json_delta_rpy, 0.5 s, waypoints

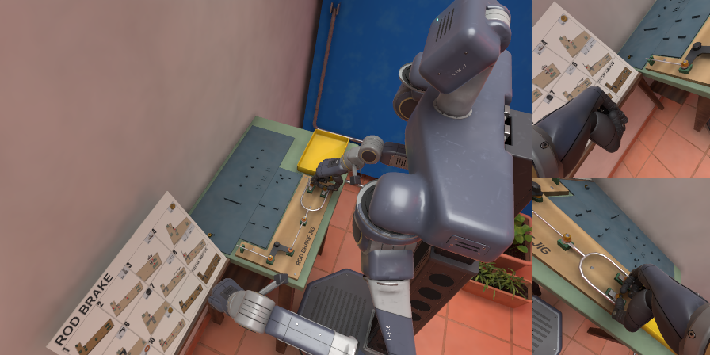R 263 -164 23, 0 0 -100, 99 12 0, 4, tips 19 33 106, 18 59 108, 7 44 72, -10 41 64, -21 41 57. L 361 338 66, 0 0 -100, -90 43 1, 0, tips 21 -44 80, 18 -47 124, 6 -44 74, -10 -40 66, -22 -39 60. Base. Camera 138 635 1005, 26 -59 -76, -92 -39 0

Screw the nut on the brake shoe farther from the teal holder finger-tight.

{"right": {"position": {"x": 0.4, "y": -0.3, "z": 0.0}, "rotation": {"roll": -0.1, "pitch": 0.0, "yaw": -0.1}, "grip": 0.00, "thumb": {"thumb_x": -9.4, "thumb_y": 4.7, "thumb_z": 0.1}, "index": {"index_x": 8.7, "index_y": -5.4, "index_z": -0.9}, "middle": {"middle_x": 0.0, "middle_y": 0.0, "middle_z": 0.1}, "ring": {"ring_x": 0.0, "ring_y": 0.0, "ring_z": 0.2}, "little": {"little_x": 0.0, "little_y": 0.0, "little_z": -0.5}}, "left": {"position": {"x": 0.1, "y": -0.1, "z": 0.0}, "thumb": {"thumb_x": -0.1, "thumb_y": 0.3, "thumb_z": 0.2}, "index": {"index_x": -0.1, "index_y": -0.6, "index_z": 0.5}, "middle": {"middle_x": 0.0, "middle_y": 0.0, "middle_z": -0.1}, "ring": {"ring_x": 0.0, "ring_y": 0.0, "ring_z": -0.1}, "little": {"little_x": 0.3, "little_y": 0.0, "little_z": 0.2}}, "base": {"forward": -0.2, "left": -0.1, "turn_left": 0.0}}
